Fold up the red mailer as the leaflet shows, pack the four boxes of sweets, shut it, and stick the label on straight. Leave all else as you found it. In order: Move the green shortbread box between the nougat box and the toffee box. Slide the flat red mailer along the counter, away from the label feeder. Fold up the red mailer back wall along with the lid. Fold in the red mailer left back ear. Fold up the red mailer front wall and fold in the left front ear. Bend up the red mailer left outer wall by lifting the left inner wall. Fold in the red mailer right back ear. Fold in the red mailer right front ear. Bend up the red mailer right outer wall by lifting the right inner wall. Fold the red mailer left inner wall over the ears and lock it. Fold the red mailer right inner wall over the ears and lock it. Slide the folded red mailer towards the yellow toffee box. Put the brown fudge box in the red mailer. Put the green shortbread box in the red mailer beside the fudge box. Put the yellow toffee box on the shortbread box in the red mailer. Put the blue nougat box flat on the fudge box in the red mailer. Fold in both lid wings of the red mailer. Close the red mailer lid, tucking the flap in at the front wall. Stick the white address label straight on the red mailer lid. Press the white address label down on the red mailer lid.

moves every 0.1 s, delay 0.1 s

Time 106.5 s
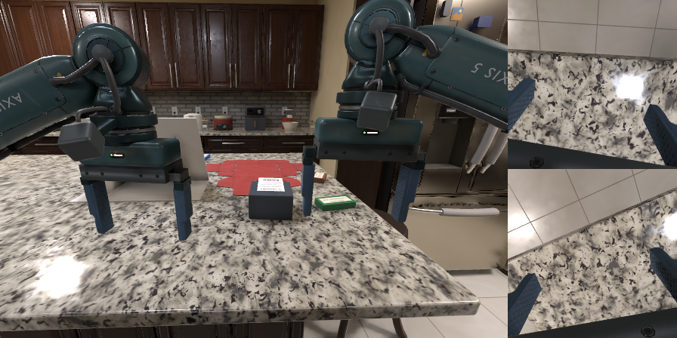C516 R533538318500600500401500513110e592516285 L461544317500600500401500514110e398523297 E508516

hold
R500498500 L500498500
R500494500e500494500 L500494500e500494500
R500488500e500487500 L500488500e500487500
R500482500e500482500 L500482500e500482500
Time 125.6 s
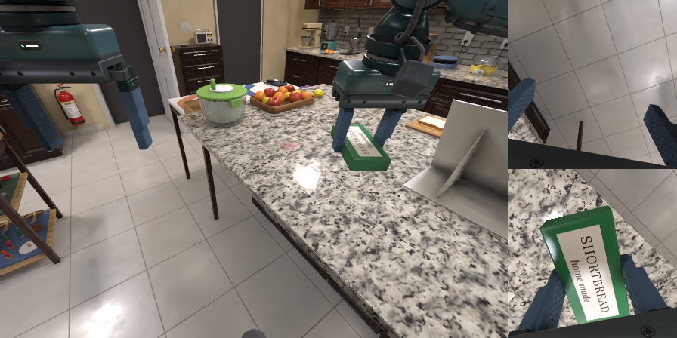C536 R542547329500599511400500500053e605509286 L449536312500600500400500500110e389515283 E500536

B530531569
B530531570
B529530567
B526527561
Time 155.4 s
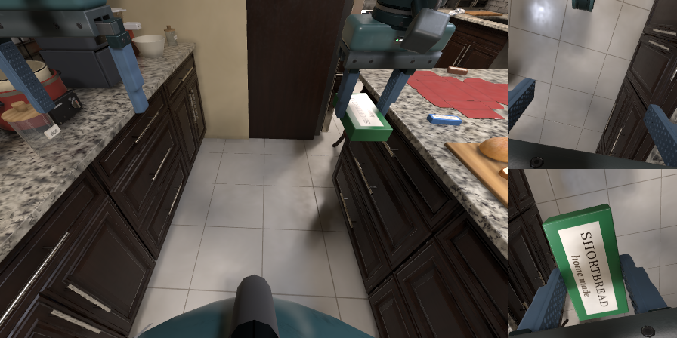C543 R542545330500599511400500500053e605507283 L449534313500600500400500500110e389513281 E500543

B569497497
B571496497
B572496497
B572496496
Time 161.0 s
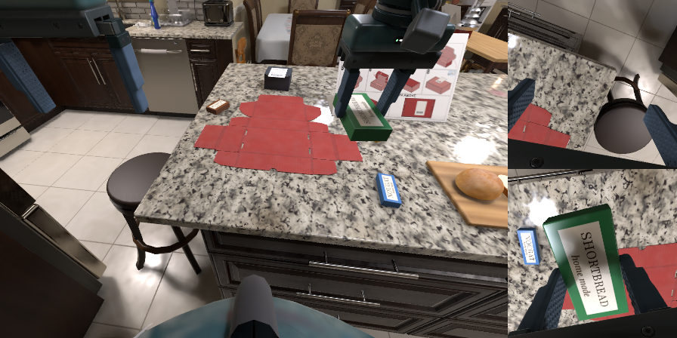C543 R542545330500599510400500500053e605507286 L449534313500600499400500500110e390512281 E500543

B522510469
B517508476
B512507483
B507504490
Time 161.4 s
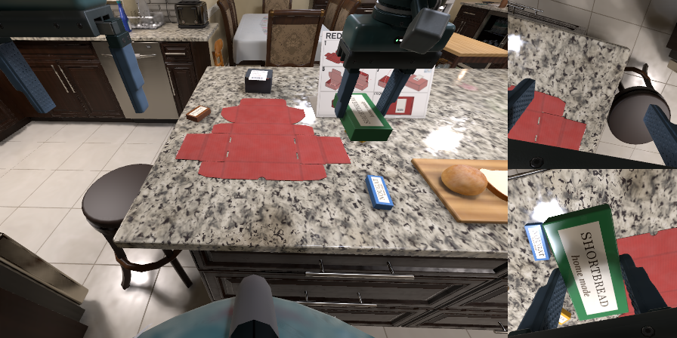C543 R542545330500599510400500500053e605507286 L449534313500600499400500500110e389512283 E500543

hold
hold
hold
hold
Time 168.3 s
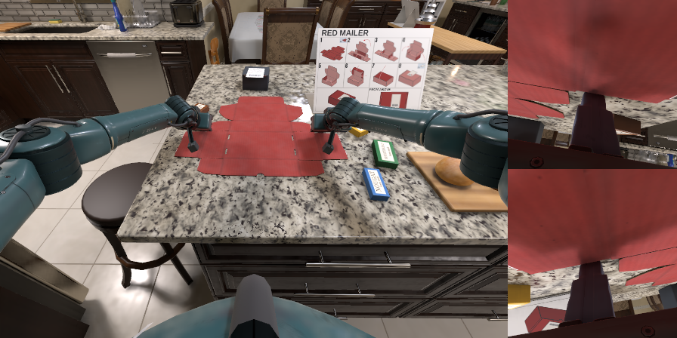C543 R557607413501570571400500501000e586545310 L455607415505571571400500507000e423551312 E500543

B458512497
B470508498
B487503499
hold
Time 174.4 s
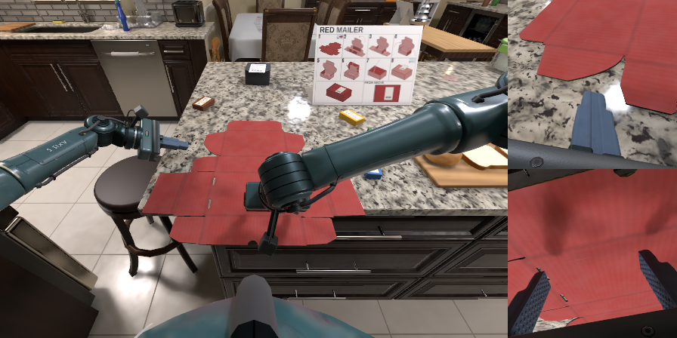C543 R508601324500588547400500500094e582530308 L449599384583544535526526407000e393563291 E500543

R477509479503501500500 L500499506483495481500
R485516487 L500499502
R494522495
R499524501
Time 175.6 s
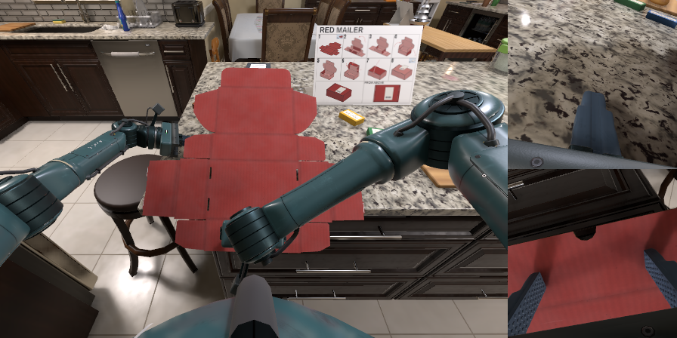C543 R499616317500587550400500501100e566540313 L467600388592531524525499403000e414567302 E500543

R501487503 L520501503
R501476507 L506500501
R500472512500501500500
R500473518
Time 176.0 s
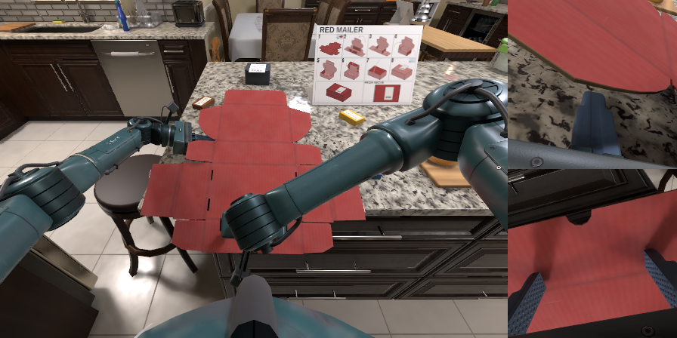C543 R500609319500587550400500501100e567537312 L472600389592531522523500403000e418566304 E500543

R500477527
R499482536502500500500
R496490541509500500500
R495496543515500500500
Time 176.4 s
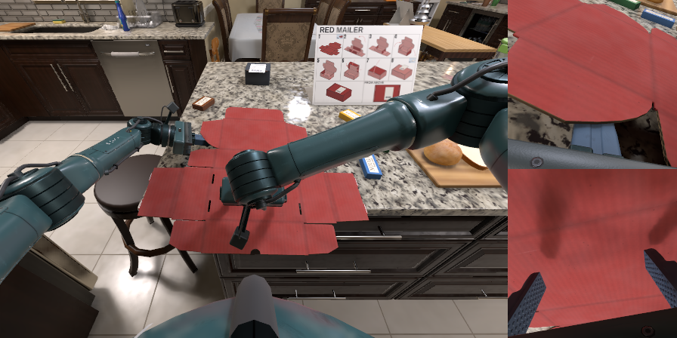C543 R499600332500585552400500501100e571530311 L472600389592531522523500403000e418566304 E500543

R495504531513500499500 L500500500
R497510517508500500500
R499515507504500500500
R499517502
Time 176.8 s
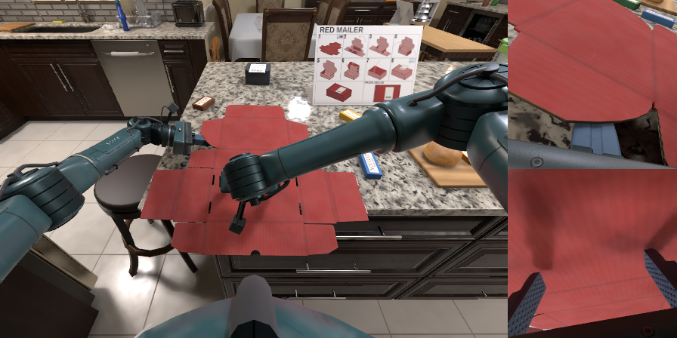C543 R498602344501576565400500502100e568532312 L472600389592531522523500403000e418566304 E500543

R499518500
R500520499
R500517498
R500514498
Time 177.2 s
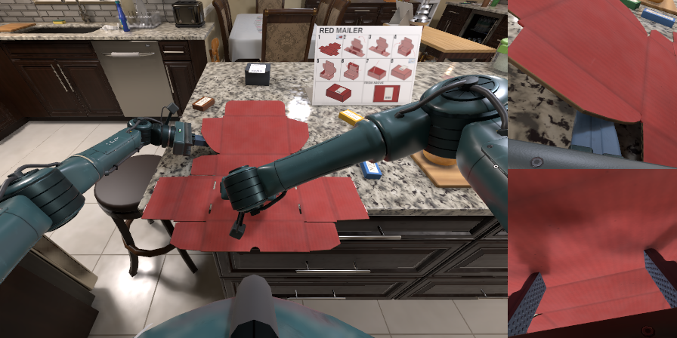C543 R497607345501574567400500502099e566536313 L472600389592531522523500403000e418567304 E500543

hold
hold
L501490492500502501500
L502481482499505502500
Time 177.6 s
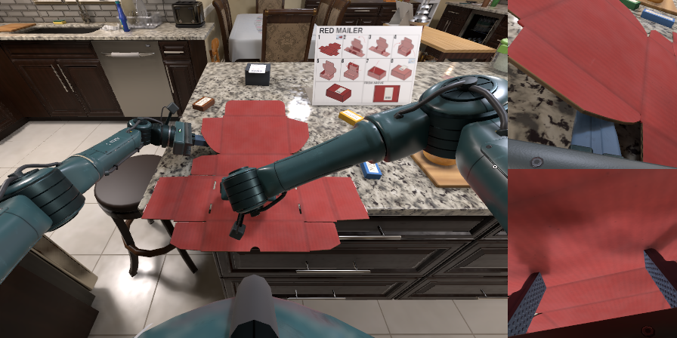C543 R497607345501574567400500502099e566536313 L472600389592532522523500403000e418567304 E500543

L503478476499507502500
L503479475499507501500
L502479474499508501500e478489491
L500481474500509500500e481489492
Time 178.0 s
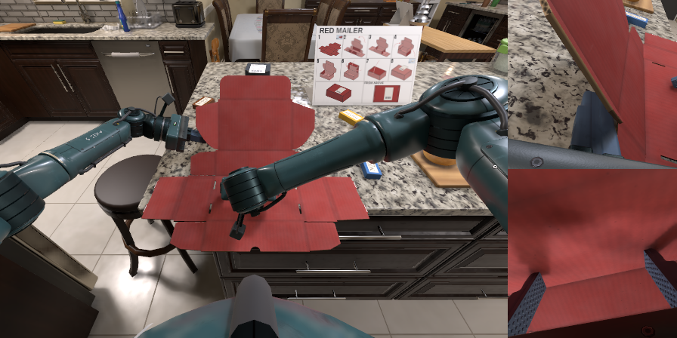C543 R497607345501574567400500502099e566536313 L473590378593534513514500401000e406564300 E500543

L500484472500508499500
L500488471499506500500
L500493470
L499497469
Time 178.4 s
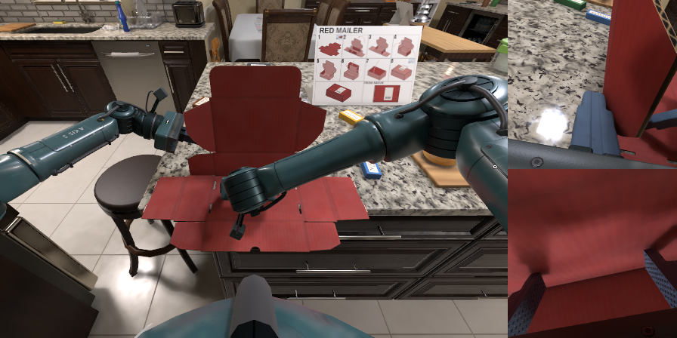C543 R497607345501574567400500502099e566536313 L473583365594535503503500400000e397561295 E500543

L499502469500501499500
L499506470
L499511471
L499513473
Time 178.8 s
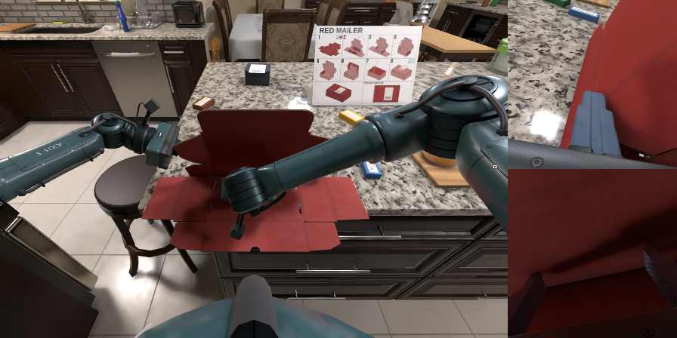C543 R497607345501574567400500502099e566536313 L473585349594534503503500400000e385562283 E500543

L499509484
L500504494
hold
hold
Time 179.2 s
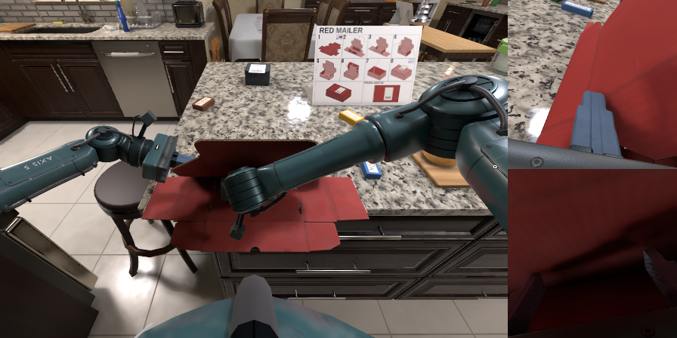C543 R497607345501574567400500502099e566536313 L473587345594534504504501400000e383562280 E500543

L501504516499498504500
L503508533498496507500
L504515539498497508500e522495527
L503520536499499508500
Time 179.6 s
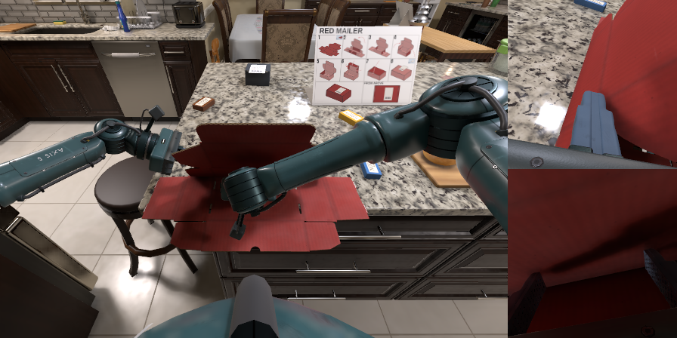C543 R498607345501574568400500502099e566536313 L474588356591540507507500400000e388561287 E500543

L500534531499499507500
R500514498495499500500 L495547527499500506500
R500515497488499500500 L486550519498500506500
R501517496482500500500 L477525516500500502500
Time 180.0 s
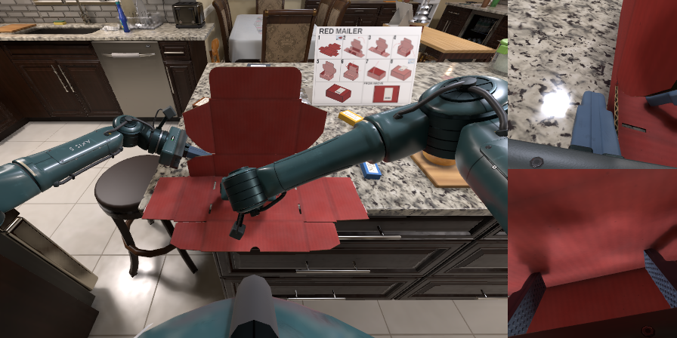C543 R497607345501575566400500502099e566536313 L472600366589546506507499400000e396562293 E500543

R502517495479500501500 L472509508501502501500
R503518493478499501500 L475500501501504500500
R503518491478499500500 L485492492500504500500
R503518490478500500500 L495487483
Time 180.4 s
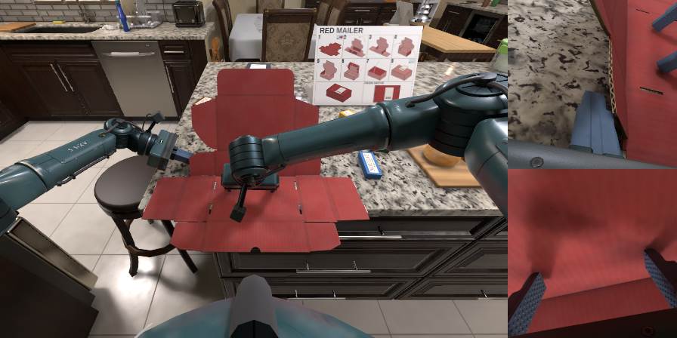C543 R498607345500589545400500501099e569535312 L462602368589546503503500400000e398564294 E500543

R504518489478500500500 L503486477
R504518488478500500500 L510488476
R504518488478500500500 L517491479500498500500
R504517488480500500500 L523493484500497500500
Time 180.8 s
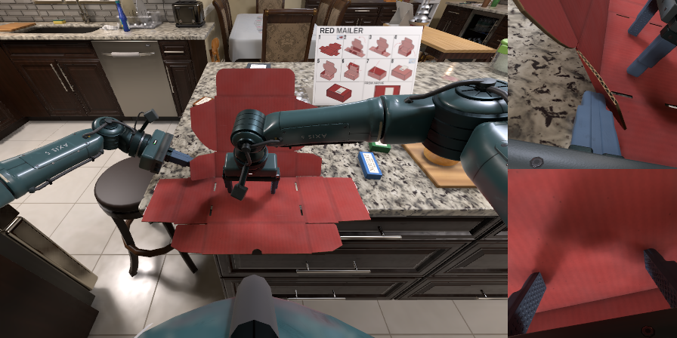C543 R498608344500598519400500501099e569536312 L464597358588547503503500400000e390562288 E500543

R503516490486500500500 L527496490500495500500
L529499496500493500500e499496501
L528503504500492500500
L528506510500491500500
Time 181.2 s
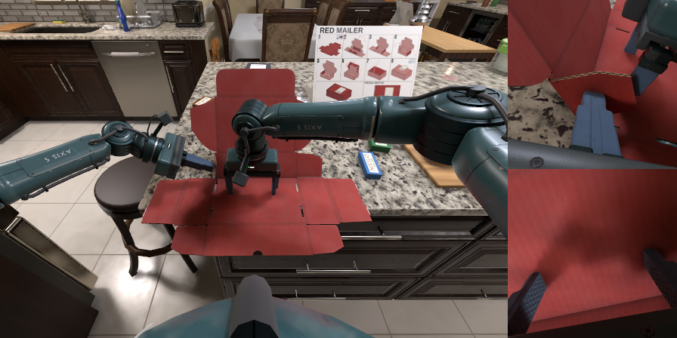C543 R498608343500600506400500501099e567538313 L475595354587547511512500401000e387560286 E500543

L527510514500491500500
L529516516499493499500
L517513513499496500500
L505505505
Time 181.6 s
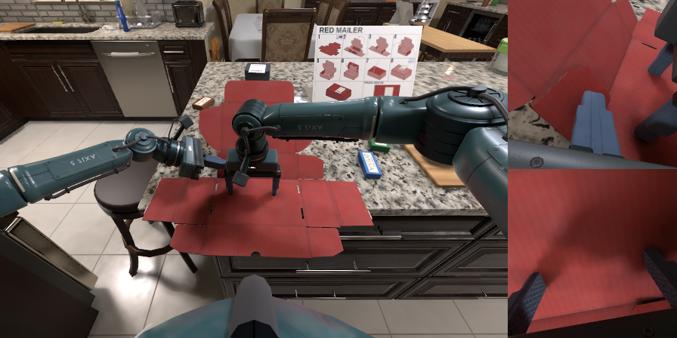C543 R498608342500600505400500501100e567538313 L485599360586547522525499403000e391561290 E500543

R501515495
hold
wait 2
L499502502
L499502503
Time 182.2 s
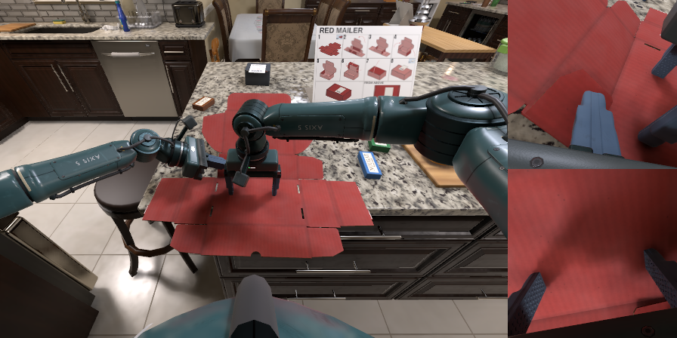C543 R499608343500600505400500501100e568539313 L486599360585547522525499403000e393562291 E500543

hold
hold
hold
L486499494
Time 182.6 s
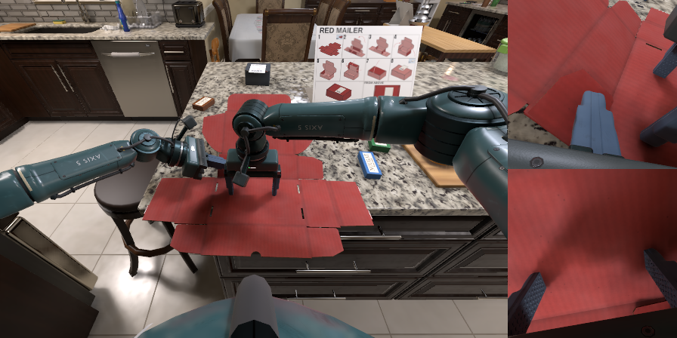C543 R499608343500600505400500501100e568539313 L485600361585547522525499403000e393562291 E500543

L472497487
L466496485
L468495485
L469496485
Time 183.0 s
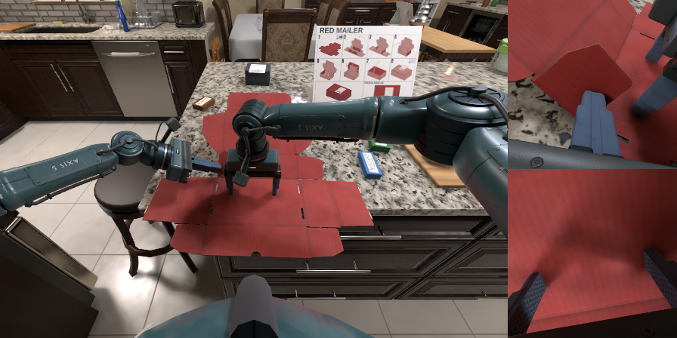C543 R499608343500600505400500501100e568539313 L476598356585547522525500403000e386561284 E500543

L470497483500500499500
L475498478500501498500
L482500471500502496500
L493504460501504493500
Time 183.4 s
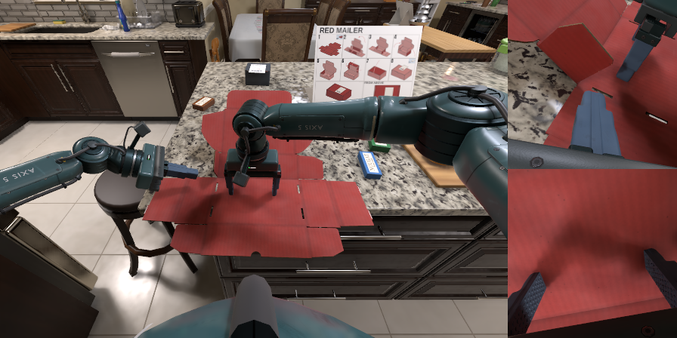C543 R499608343500600505400500501100e568539313 L463596347586546522525500403000e377559273 E500543

L502508450501506491500e486499468
L506510446501506490500e488498469
L507510445501506490500e490497471
L507510445502506489500
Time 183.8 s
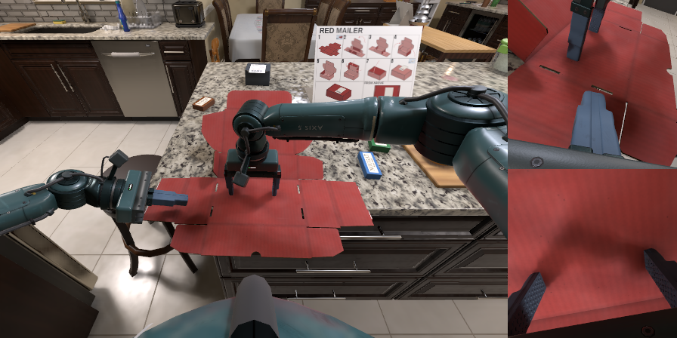C543 R499608343500600505400500501100e568539313 L462599326592535517518499402000e371558259 E500543

L507511446502506489500
L509514455501505491500
L512519467501504492500
L516526483501502492500
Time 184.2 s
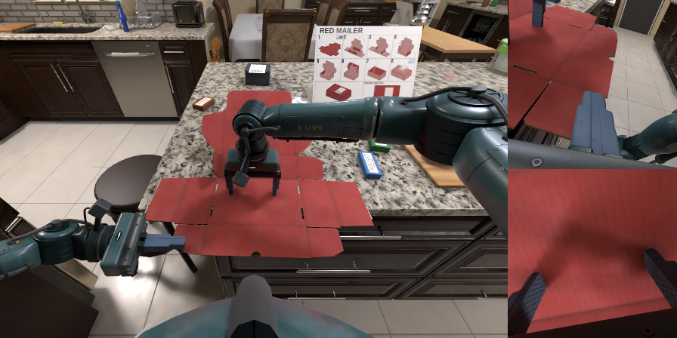C543 R499608343500600505400500501100e568539313 L466604304597520510511499401000e369558249 E500543

L518529498501500494500
L516520513500500496500
L511509522
L506496520500500501500
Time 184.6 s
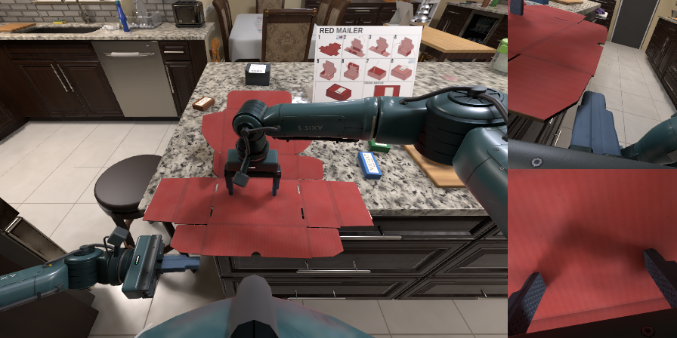C543 R499608343500600505400500501100e568539313 L473614302599510509509500400000e373570251 E500543

L503486513500499502500
L501480508499500505500
L500478507499501508500
L500477509499502510500
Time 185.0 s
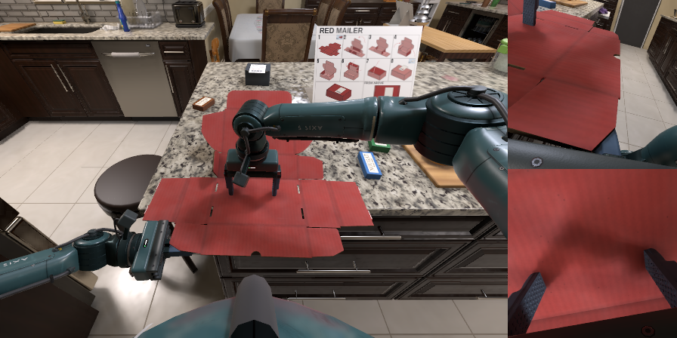C543 R499608343500600505400500501100e568539313 L474609307599514509509499400000e373569255 E500543

L500476512500502511500
L501476516500502512500
L501479518500503511500
L501482522500503509500
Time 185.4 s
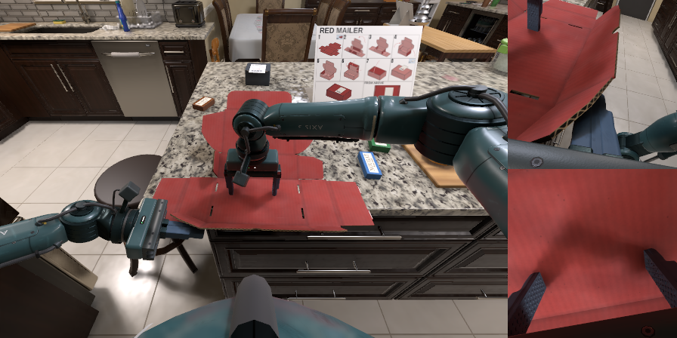C543 R499608343500600505400500501100e568538313 L474600311595531506506499400000e372560259 E500543

L501486525500501507500e507492521
L501492528500500504500e507495520
L500497530500500502500
L500502532
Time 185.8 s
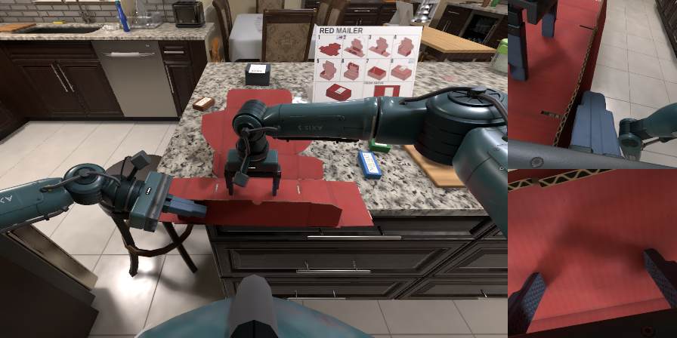C543 R499608343500600505400500501100e568539313 L475595320591542501502499400000e374556267 E500543

L499505532
L499506520
L499503511
hold
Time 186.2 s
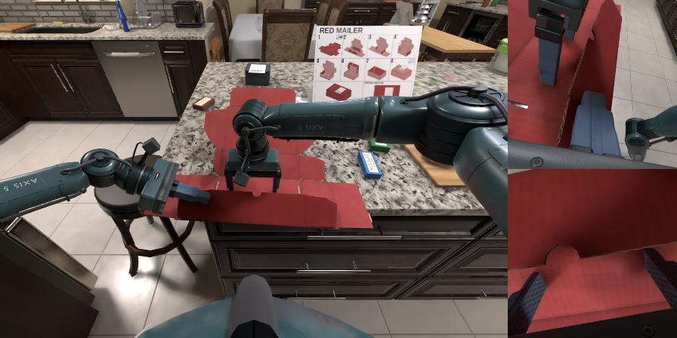C543 R499608343500600505400500501099e568539313 L475596329590543500501498400000e378558274 E500543

hold
hold
hold
hold
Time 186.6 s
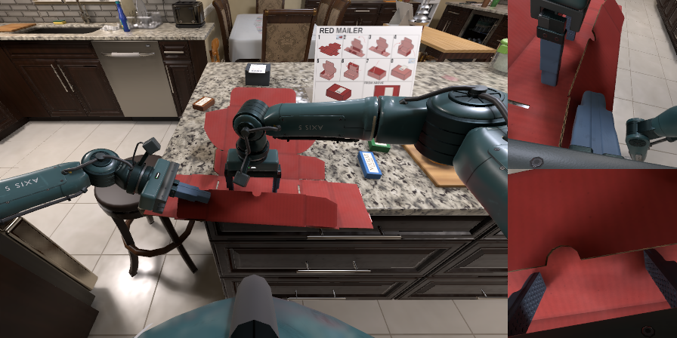C543 R499608343500600505400500501099e568539313 L475596329590543500501498400000e378558274 E500543

hold
L498503492501498502500
L497505478501498503500
L492512469500500503500
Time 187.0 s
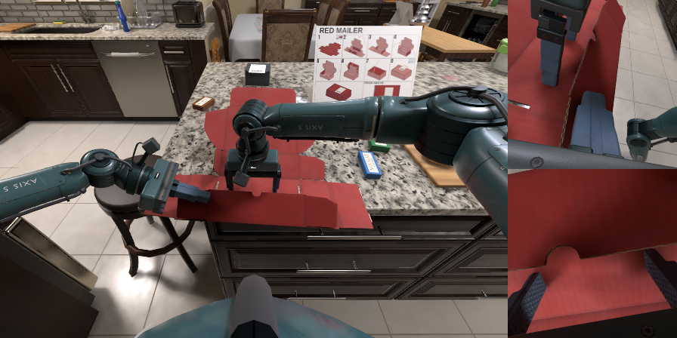C543 R499608343500600505400500501099e568538313 L475595328590543502503500400000e377557272 E500543

L486513473
L479514480
L475512486
L474507494499500501500
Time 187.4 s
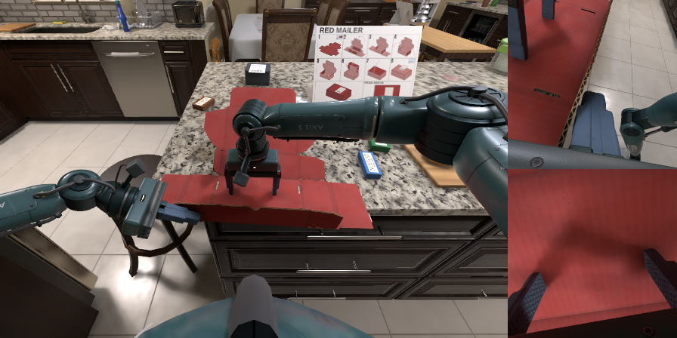C543 R499608343500600505400500501099e568539313 L469600316589546503503500400000e372555262 E500543

L478501502
L488494513500500501500
L497490522
L505490526
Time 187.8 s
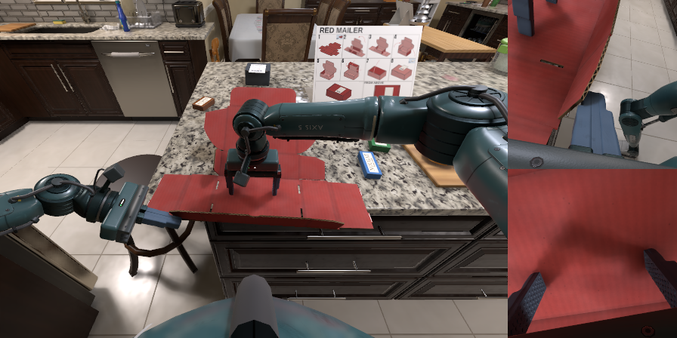C543 R499608343500600505400500501099e568539313 L460600317588547503503500400000e370553258 E500543

L511491526
L518492523e510502523
L523494518500500500500
L526497511
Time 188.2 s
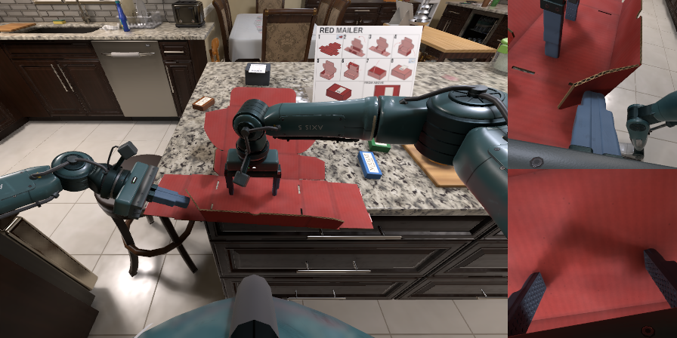C543 R499608343500600505400500501099e568539313 L465596327588547502503500400000e374555267 E500543

L528500504
L528503497
L527506491
L524510485
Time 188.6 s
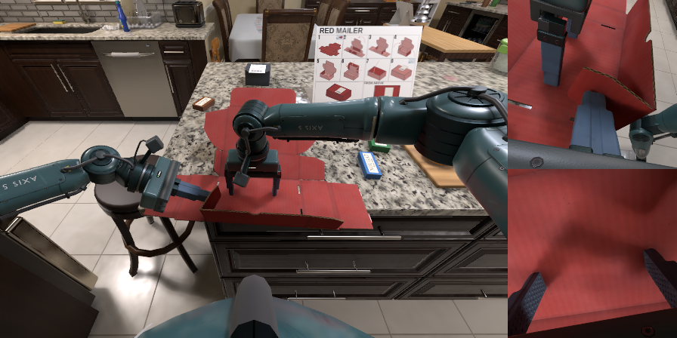C543 R499608343500600505400500501099e568539313 L477596329588547502503500400000e378557275 E500543

L519512483
L511508489
hold
L500501500
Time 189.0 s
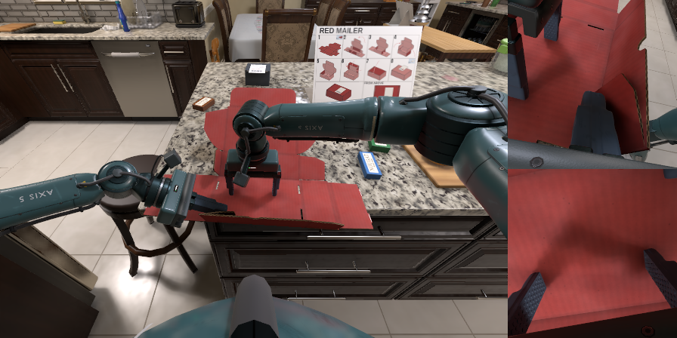C543 R499608343500600505400500501099e568539313 L485600323588547502503500400000e379559276 E500543

hold
hold
hold
L485500503
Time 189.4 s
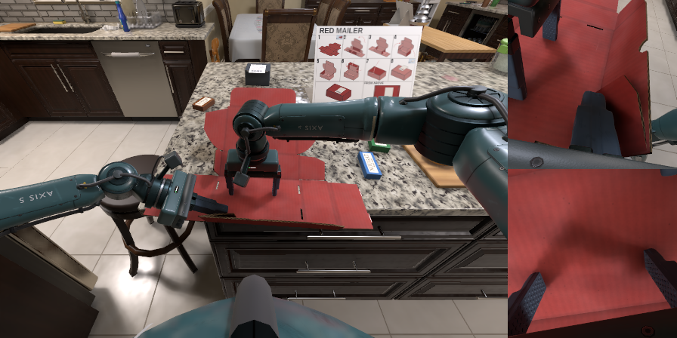C543 R499608343500600505400500501099e568539313 L485600322588547502503500400000e379559276 E500543

L470499506
L464498506
L465497506
L467498505
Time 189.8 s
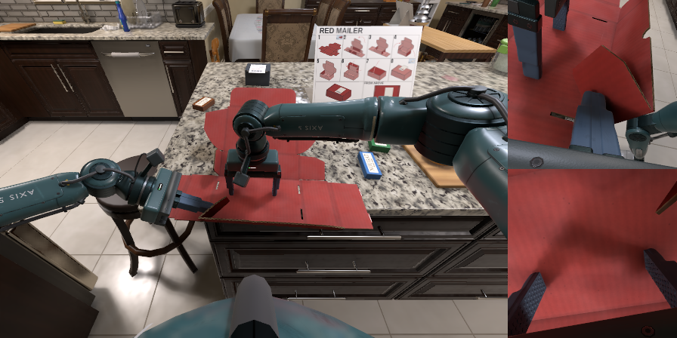C543 R499608343500600505400500501099e568539313 L475599324588547503503500400000e376558270 E500543

L467501502500499498500
L467506494501491490500
L466512486503482483500
L470519484504479481500
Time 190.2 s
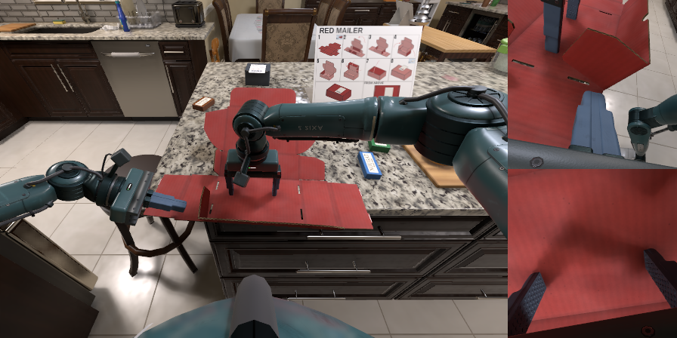C543 R499608342500600505400500501099e568539313 L460599324591541508508500400000e371556260 E500543

L477525488504479482500e495501474
L486529496505480485500e500510488
L495530503505482489500
L501522513503489494500
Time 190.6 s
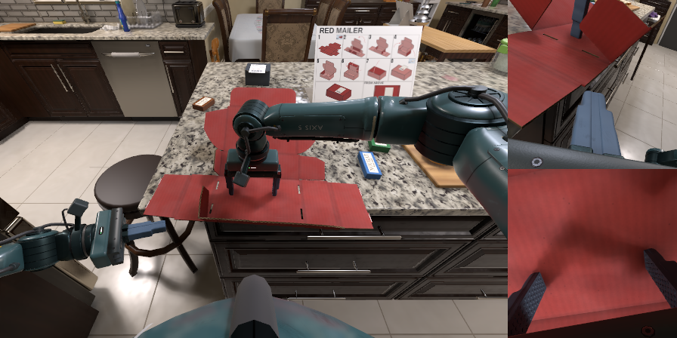C543 R499608343500600505400500501099e568539313 L450610319590513542542500409000e369559247 E500543

L502509524501496498500
L501496524500500500500
L500487517499502502500
L501480510498505504500
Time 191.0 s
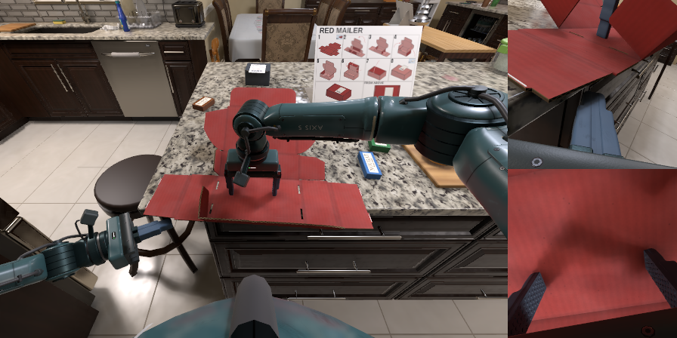C543 R499608343500600505400500501099e568539313 L450613326588509548548500412000e370564250 E500543

L502476506497508505500
L504472508497511507500
L507471510497514508500
L511471511498515508500
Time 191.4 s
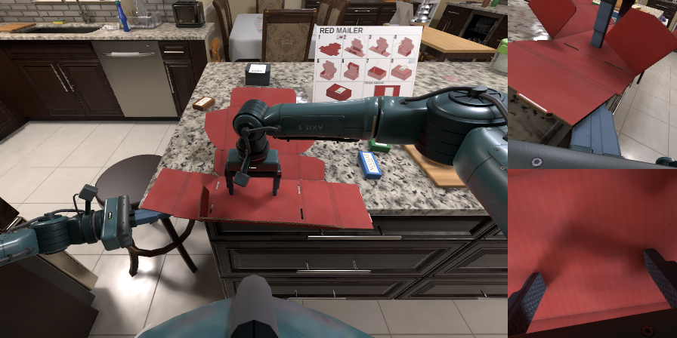C543 R499608343500600505400500501099e568539313 L451605328592520535536499407000e369557252 E500543

L513478507498515509500
L514479505499514509500
L516480504498514509500
L518482504499511508500
